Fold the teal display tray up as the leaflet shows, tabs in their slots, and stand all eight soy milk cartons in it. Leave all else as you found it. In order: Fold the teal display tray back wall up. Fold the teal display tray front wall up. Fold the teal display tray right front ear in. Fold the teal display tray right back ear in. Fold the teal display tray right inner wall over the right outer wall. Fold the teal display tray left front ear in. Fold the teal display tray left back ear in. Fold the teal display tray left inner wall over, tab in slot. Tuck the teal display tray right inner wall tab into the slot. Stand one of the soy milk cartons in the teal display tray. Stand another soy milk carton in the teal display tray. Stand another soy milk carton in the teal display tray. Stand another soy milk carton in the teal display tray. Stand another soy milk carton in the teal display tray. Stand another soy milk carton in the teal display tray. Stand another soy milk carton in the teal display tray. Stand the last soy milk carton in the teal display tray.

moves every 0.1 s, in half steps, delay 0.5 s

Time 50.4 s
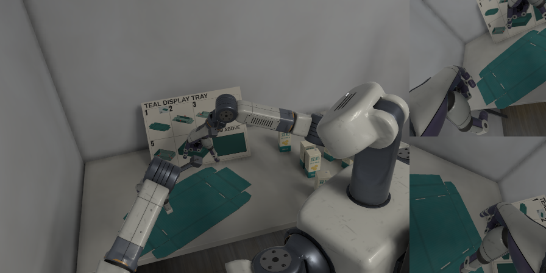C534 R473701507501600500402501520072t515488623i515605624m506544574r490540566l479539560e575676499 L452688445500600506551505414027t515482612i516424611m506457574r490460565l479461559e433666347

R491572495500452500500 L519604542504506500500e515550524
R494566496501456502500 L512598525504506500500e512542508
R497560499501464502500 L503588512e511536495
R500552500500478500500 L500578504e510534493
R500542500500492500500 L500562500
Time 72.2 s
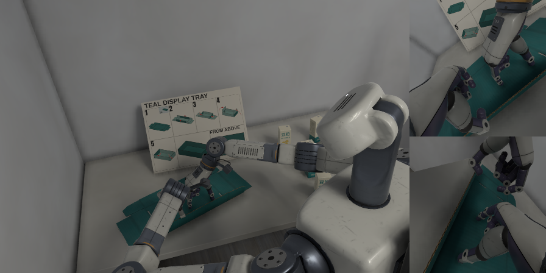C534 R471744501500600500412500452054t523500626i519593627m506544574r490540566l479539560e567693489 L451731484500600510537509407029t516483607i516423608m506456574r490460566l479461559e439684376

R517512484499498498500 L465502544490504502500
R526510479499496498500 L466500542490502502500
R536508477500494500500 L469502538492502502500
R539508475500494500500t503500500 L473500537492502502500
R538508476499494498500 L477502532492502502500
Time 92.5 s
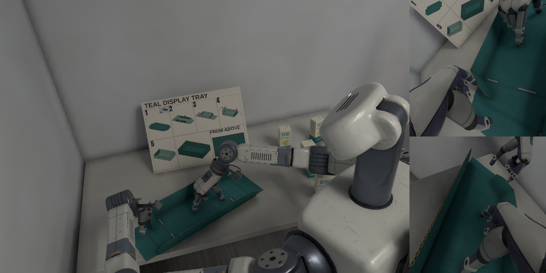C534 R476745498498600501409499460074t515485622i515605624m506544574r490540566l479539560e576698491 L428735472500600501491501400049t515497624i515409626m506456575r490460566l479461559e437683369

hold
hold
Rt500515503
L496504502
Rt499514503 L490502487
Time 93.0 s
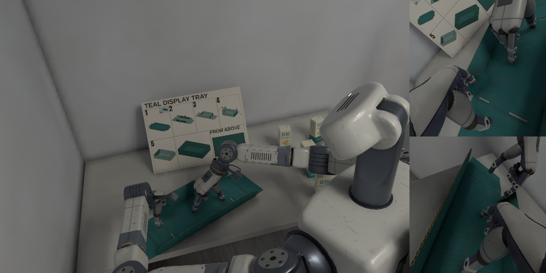C534 R476745498499600501409499459074t515486622i515605624m506544574r490540566l479539560e576698491 L436735480500600500491500400049t515497624i515410626m506456575r490460566l479461559e439684375

L479496474
L464488464
L457478463e487478462
L466472454
L488472444
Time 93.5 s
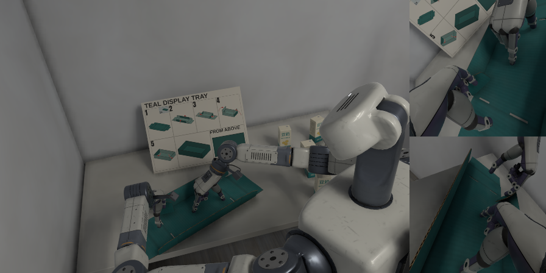C534 R476745498499600501409499459074t515486622i515605624m506544574r490540566l479539560e576698491 L436735479500600500491500400049t515497624i515410626m506456575r490460566l479461559e439684374

L520484429
L545498416
L559506407
Ri502486503 L561506406
L556506411
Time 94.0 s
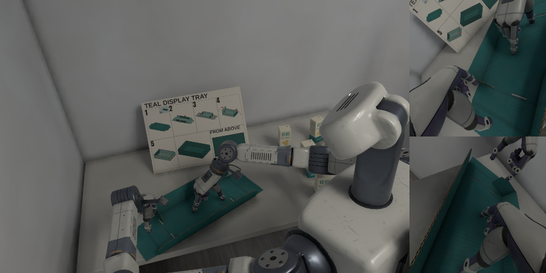C534 R476745498499600501409499459074t515486622i515605624m506544574r490540566l479539560e576698491 L430728468500600501491501400049t515497624i515409626m506456575r490460566l479461559e436680363

Rt499513503 L551512419
L536530435
Ri503486504 L520548458
L502558479
L487552500
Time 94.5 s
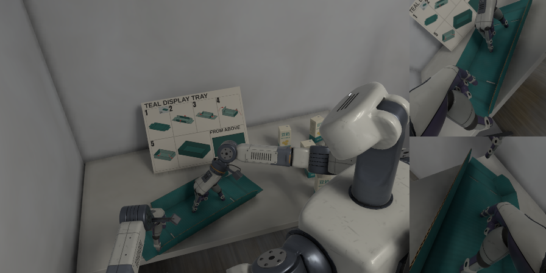C534 R476745498499600501409499459074t515485622i515605624m506544574r490540566l479539560e576698491 L443727445499600501491501400049t515497624i515409626m506456575r490460566l479461559e436676340

L465532520e495506518
L451510538
Rt500513503 L453492557
L467488568
L490486575
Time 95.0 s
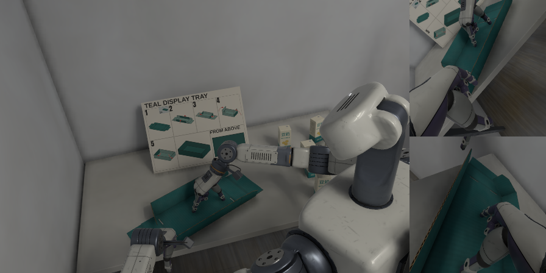C534 R476745498499600501409499459074t515486622i515605624m506544574r490540566l479539560e576698491 L448737434500600500491500400049t515497624i515409626m506456575r490460566l479461559e438675330

L512490574
Rt500512503 L534496564
L547502549
L552508531
L543510518i500499499
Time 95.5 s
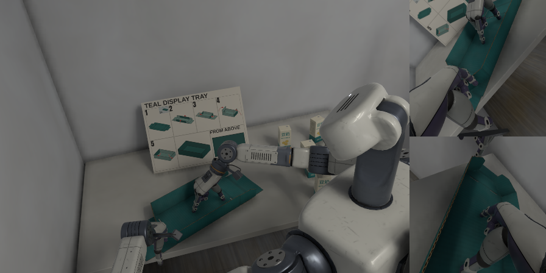C534 R476745498499600501409499459074t515486622i515605624m506544574r490540566l479539560e576698491 L440735447500600500491500400049t515497624i515410626m506456575r490460566l479461559e436678342

L526510508i499499499
hold
hold
Ri504487503
Li501500501
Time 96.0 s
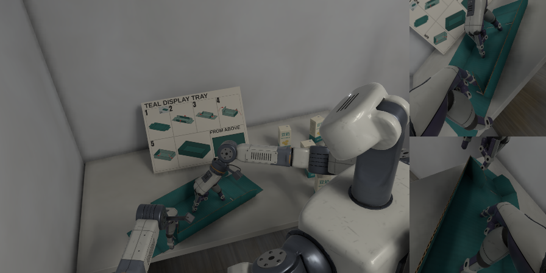C534 R476745498499600501409499459074t515485622i515605624m506544574r490540566l479539560e576698491 L451735456500600500491500400049t515497624i515410625m506456575r490460566l479461559e436682352

Rt500512503
hold
L495504504t500499499i500502498
L484500503t500494494i500510486
L468496502t500490487i500511485
L450492492t501487491i501507497m500500499
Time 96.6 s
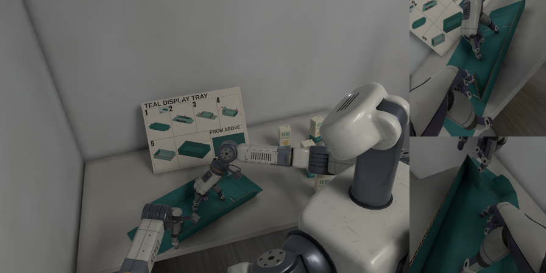C534 R476745498498600501409499459074t515485622i515605624m506544574r490540566l479539560e576698491 L452735456500600500491500400050t515497624i515409625m506456575r490460566l479461559e436682352

Rt499511503 L443490482t501482494i502513499m500500497r500499498l500500498
Ri503487504 L436496490502512499500t502476492i504523491r500500497l501500497
L431508507504526498500t499504497i500497497m500500501r500500501l500500501
L424516521505536498500t499510497i498488500r500500502l500500502
Ri503487503 L422518527505540498500t499516499i498485500
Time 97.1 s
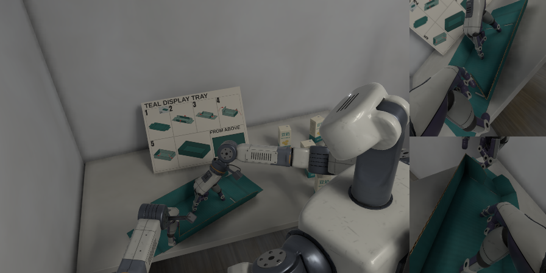C534 R476745498498600501409499459074t515485622i516605624m506544574r490540566l479539560e576698491 L448734456500600500491500400033t516486614i515420613m506456574r490460566l479461559e436681351

L424522526505540498500t500507499
L427526527507540497500i500498498
Rt500511503 L436534523507538497500
L447540520506534499500
L464542512504528500500
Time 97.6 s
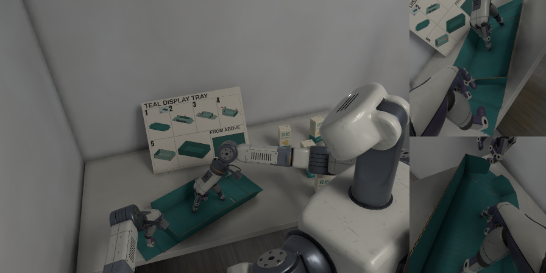C534 R476745498498600501409499459075t515484622i515604624m506544574r490540566l479539560e576698491 L432734456502600503471504404028t516483609i516422611m506456574r490460566l479461559e436682353

L480540509503520501500
Rt499511503 L491530504500512500500
hold
Rt499510502
L495504504500500500500
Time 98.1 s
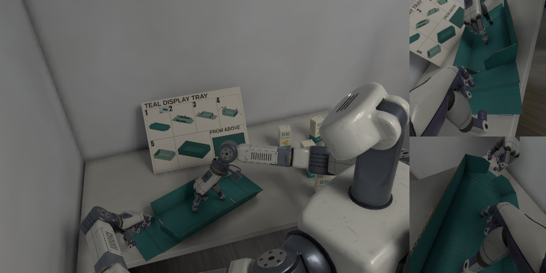C534 R476745498498600500409498459075t515484622i515604624m506544574r490540566l479539560e576698491 L418741461506599508444510418033t516486609i516420609m506456574r490460566l479461559e439687370

hold
Rt499509502
Rt499508502
hold
Rt499507501
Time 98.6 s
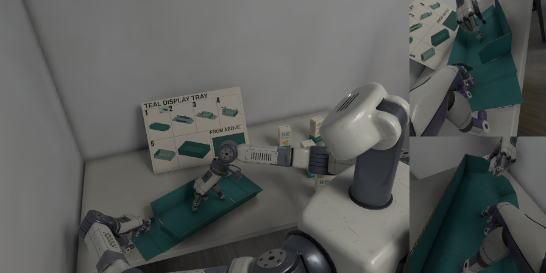C534 R476745498498600501409499459075t515485622i515605624m506544574r490540566l479539560e576698491 L417744461506599509440510421033t516486609i516420609m506456574r490460566l479461559e440688373

hold
hold
hold
hold
hold
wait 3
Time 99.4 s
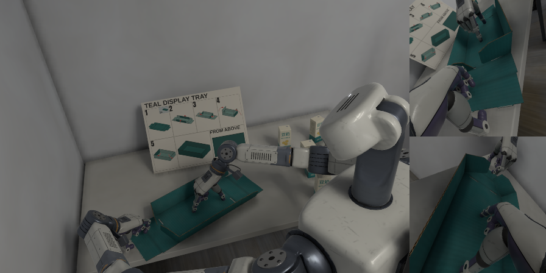C534 R476745498499600501409499459075t515484621i515605624m506544574r490540566l479539560e576698491 L417744461506599509440511421033t516486609i516420609m506456574r490460566l479461559e440688373

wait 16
Rt498508502
hold
hold
hold
hold
hold
hold
hold
hold
hold
hold
Rt499508502
hold
hold
hold
L500516504e500498500
L501526506
Ri502487503 L502528508
L503522507
L507514510
L509510511
L508510514
L508510512
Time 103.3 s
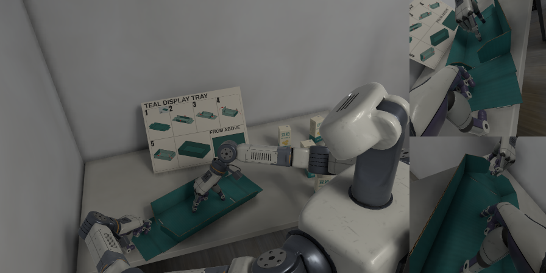C534 R476745498498600501409499459075t515485622i515604624m506544574r490540566l479539560e576698491 L418746461506599509440511421033t516486609i516420609m506456574r490460566l479461559e440688374

L505506511
Ri503487504 L504500509
L505492511
L508482512
Ri503487503 L511472515501500497500t502497498
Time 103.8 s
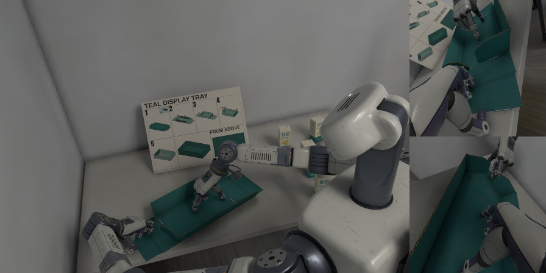C534 R476745498498600501409499459075t514485622i515605624m506544574r490540566l479539560e576698491 L419747462505599509440510421034t515487609i516420609m506456574r490460566l479461559e440689374

L515468518505500496500
L523464522507500492500t503496498
L532466527510500489500t503495498
Ri504487503 L540470535512500488500
L545480537516500486500
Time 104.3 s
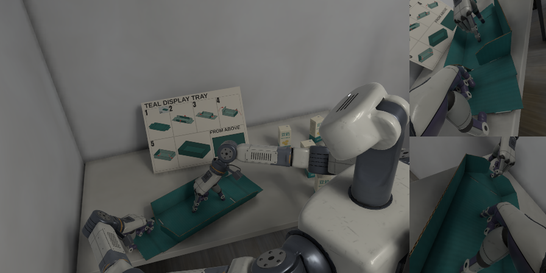C534 R476745498499600501409499459074t515485622i515604624m506544574r490540566l479539560e576698491 L420745462506599508440510421036t514489610i516420609m506456574r490460566l479461559e440688373

Rt500507501 L548496537516500486500t502497500e504516494
L544510535518500485500t501499501e505520498
Ri503486504 L538520531518500485500e511528499
L532524527516500486500t501502502
L517520519511500491500t500503502
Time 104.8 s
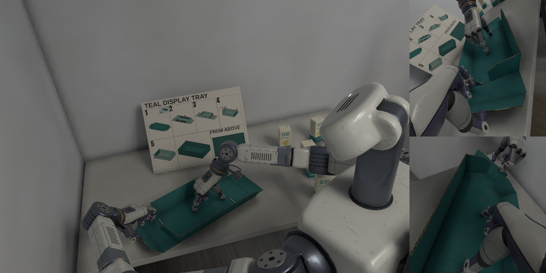C534 R476745498498600501409499459075t514485622i515605624m506544574r490540566l479539560e576698491 L426734467511598516440520422032t516485607i516420609m506456574r490460566l479461559e439687371

L504510509t500503501
Rt499508502 L483496492505500496500t499503501
L466490478506500493500
L449494466507500492500
L445502466507500492500t499501500
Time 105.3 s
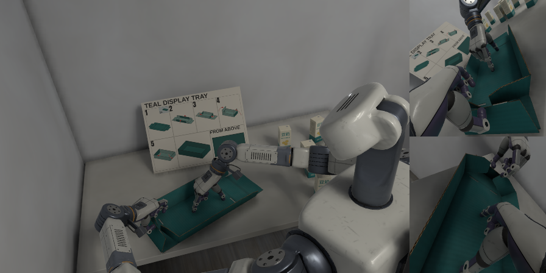C534 R476745498499600501409499459075t515485621i516605624m506544574r490540566l479539560e576698491 L436735474521593529443536426030t517483608i516420609m506456574r490460566l479461559e442693371

Rt499508502 L449510470t499500500
L457512478
L475510489
hold
hold
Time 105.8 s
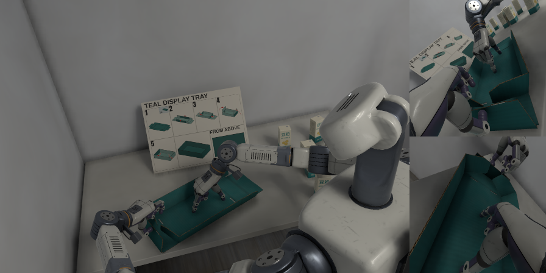C534 R476745498498600501409499459075t515484621i516604624m506544574r490540566l479539560e576698491 L431733469525591534445542428034t516487609i516420609m506456574r490460566l479461559e441693368

hold
hold
hold
Ri502487503
hold
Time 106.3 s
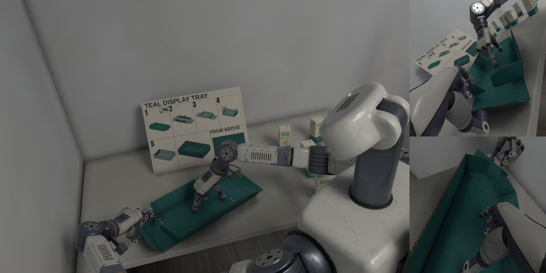C534 R476745498498600501409499459075t515484621i516604624m506544574r490540566l479539560e576698491 L424734464527590535446544429034t515487609i516420609m506456574r490460566l479461559e441693368

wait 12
Lt500500501i499498503
Lt501505508i498492510
Lt502514513i499482514
Lt500521512i501482511
Lt499518506i502487504
Lt500510501i501493500
Lt499505499
Ri503487504
hold
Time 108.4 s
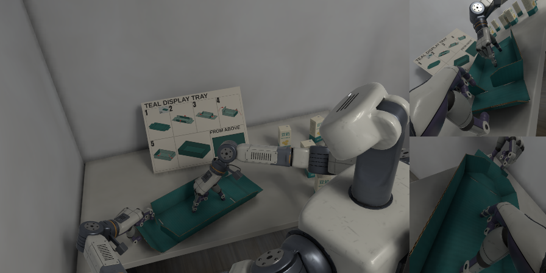C534 R476745498498600501409499459075t515484621i515604624m506544574r490540566l479539560e576698491 L424734464526590535445544429051t517497620i514405623m506456574r490460566l479461559e441693368

Ri503487503
hold
L496506506
L503516516
L512526527
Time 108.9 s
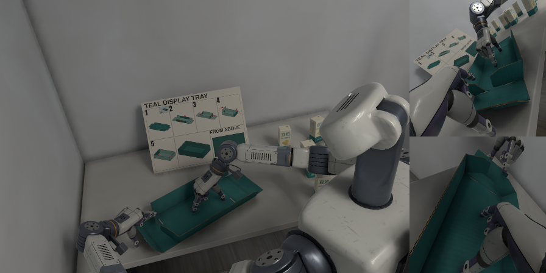C534 R476745498499600501409499459075t515485621i515604624m506544574r490540566l479539560e576698491 L424734464526590535445544429072t515512623i515394624m506456574r490460566l479461559e441693368

L527528534
L533522533e505506506
L535514533
L531508530
L523506522
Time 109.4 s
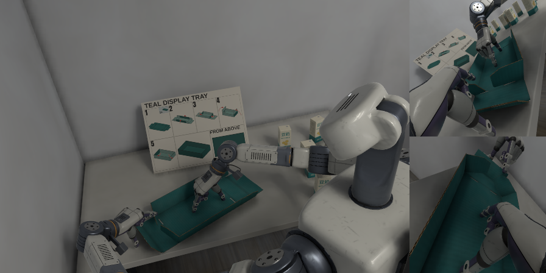C534 R476745498498600501409499459075t515484621i515604624m506544574r490540566l479539560e576698491 L425735466527590535445544429072t515512623i515394624m506456574r490460566l479461559e442694369

L513506514
L504506509t501498501
hold
L499502507t503495502
L499496507t503494502
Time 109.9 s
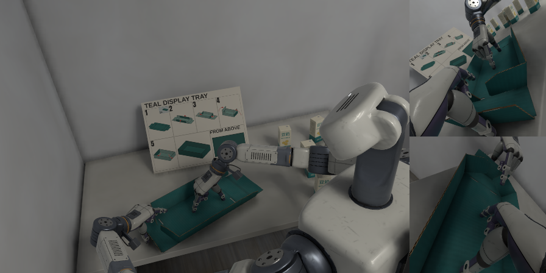C534 R476745498498600501409499459075t515484621i515604624m506544574r490540566l479539560e576698491 L433738472527590535445544429073t515513623i515394624m506456574r490460566l479461559e443696371

L502490508t503493503
L502486508t503492503
L505482511t503491503
L508478514t504491503
L514474516t504490503
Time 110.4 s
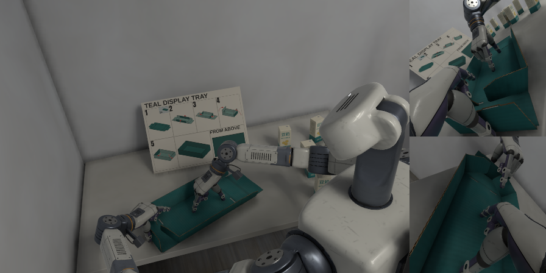C534 R476745498498600501409499459075t515484621i515604624m506544574r490540566l479539560e576698491 L434738473526590535445544429076t514516621i515394624m506456574r490460566l479461559e443696371

L517474519
L523474522t504489504
L527478525t504488504
L528484527
L527492525t504488504
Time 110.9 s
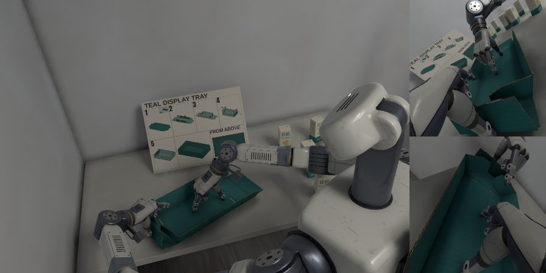C534 R476745498498600501409499459075t515484621i515604624m506544574r490540566l479539560e576698491 L436733474526590535445543428076t514516622i515394624m506456574r490460566l479461559e442694370

L527498525t504489503
L523504522e500498504
L515506518e499498503
Lt502498501
Lt501501500
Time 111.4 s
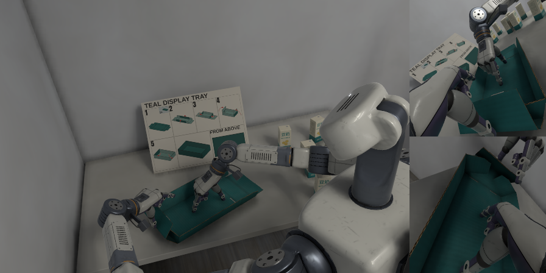C534 R476745498498600501409499459075t514484621i515604624m506544574r490540566l479539560e576698491 L441725478526590535445543428072t515512623i515394624m506456574r490460566l479461559e441692371

Lt502502500
Lt500503499
Lt499503499
Lt499503499
Lt499503499
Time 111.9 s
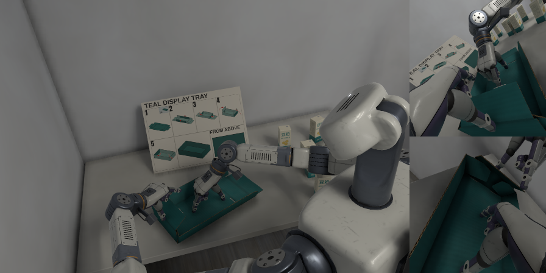C534 R476745498498600501409499459075t515484621i515604624m506544574r490540566l479539560e576698491 L445724480526590535445544429065t517505625i515394624m506456574r490460566l479461559e441691372

Rt500508502
Ri504487504
hold
hold
Ri503487503
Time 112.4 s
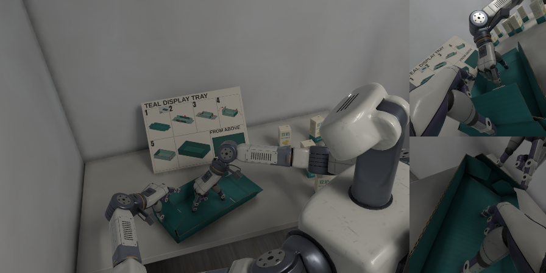C534 R476745498498600501409499459075t515484621i515604624m506544574r490540566l479539560e576698491 L445724480526590535445544429070t516511624i515394624m506456574r490460566l479461559e441692372

Lt500499500
hold
hold
hold
hold
Lt500498501
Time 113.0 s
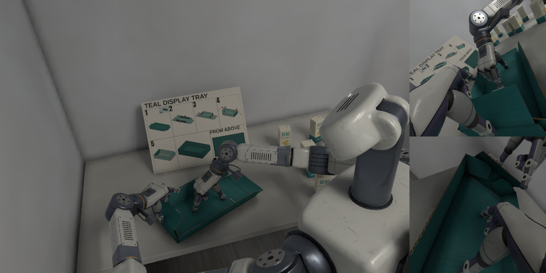C534 R476745498498600501409499459075t515484621i516604624m506544574r490540566l479539560e576698491 L445724480526590535445544429073t515513623i515394624m506456574r490460566l479461559e441692372

hold
hold
hold
hold
Lt500497500
Ri502487503
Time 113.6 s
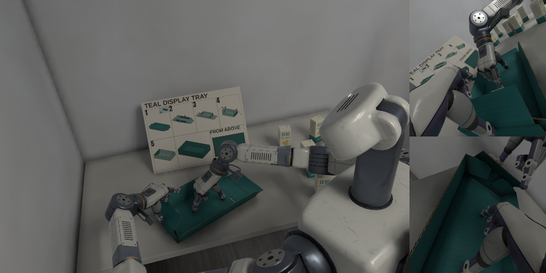C534 R476745498498600501409499459075t515484621i516604624m506544574r490540566l479539560e576698491 L445724480526590535445544429073t515513623i515394624m506456574r490460566l479461559e441692372

Lt501498500
hold
Lt501497501i500503501
L494504501t500492503i500517502
L489502496t500493502
L484500490501500497500t500495501i500512500
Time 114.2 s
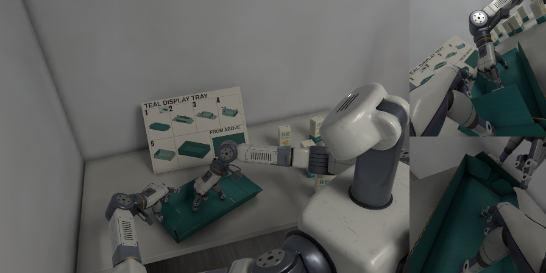C534 R476745498498600501409499459075t515484621i515604624m506544574r490540566l479539560e576698491 L445724480526590535445544429071t515512623i515394624m506456574r490460566l479461559e441692372

L481500487503500497500t500499500i500510499
L477500484t500501500i500511500
L476498482504500498500i500512500
L476498480503500497500t500495501i500501500
L472500478503500497500t500487501i500505499m500500498r500500498l500500499
L470500477503500497500t501486501i501505499m500500497r500500497l501500497
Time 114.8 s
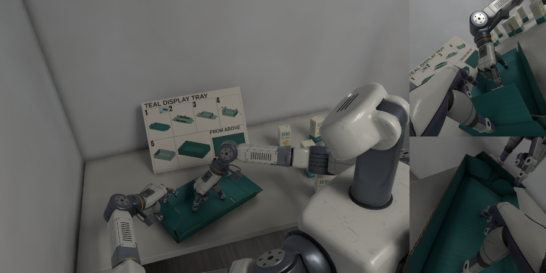C534 R476745498498600501409499459075t515485621i515604624m506544574r490540566l479539560e576698491 L444724479527589536446545429057t515506624i515412626m506456574r490460566l479461559e441692370

L467498476503500497500t501489500i501507499m500500497
L465500476503500497500t500501499i500502501m500500502r500500502l500500501
L465502476503500497500t499494499i499500501
L467504480503500497500t499492499
L465506481503500497500t500489500
